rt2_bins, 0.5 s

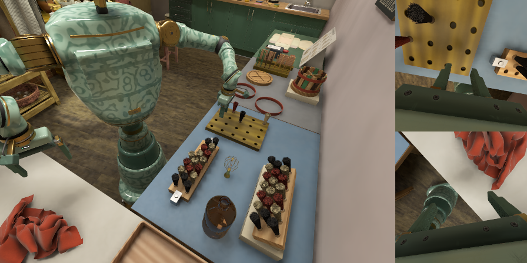R 312 -341 207, 1 0 -100, 0 -100 0, 110. L 347 390 126, 0 0 -100, 44 -90 0, 42. Base. Camera 827 -158 710, -54 44 -72, 57 82 6

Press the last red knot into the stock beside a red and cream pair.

0 128 128 128 128 128 128 0 94 214 125 128 128 128 157 128 128 128
